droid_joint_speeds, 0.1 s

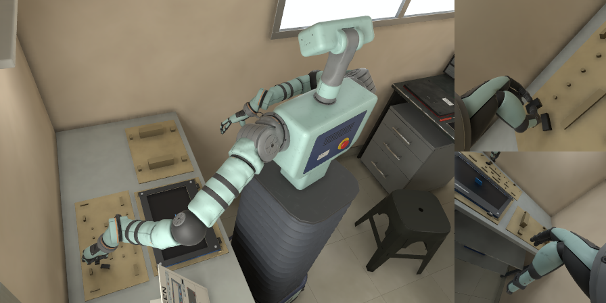R joints 50 32 -73 118 53 -73 59, 327 42 995, 2 3 -100, 53 84 3, 81, tips 13 -10 103, 18 89 104, 3 89 106. L joints -29 67 -2 74 44 -44 92, 163 735 870, 0 0 -100, -27 -96 0, 4, tips 14 -27 90, 15 -49 91, 6 -37 55. Torso joints 401. Base. Camera -448 761 2005, 51 -45 -73, -59 -80 9

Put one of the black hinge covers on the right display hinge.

[0.00, -0.01, 0.00, -0.01, 0.00, -0.01, 0.00, 0.00, 0.000, 0.000, 0.000, 0.000, 0.000, 0.000, 0.000, 0.000, 0.000, -0.19, -0.29, 0.19, 0.91, -0.38, -0.84, 0.76, 1.00, 0.000, 0.000, 0.000, 0.000, 0.000, 0.000, 0.000, 0.000, 0.000, 0.000, 0.000, 0.000, 0.00]
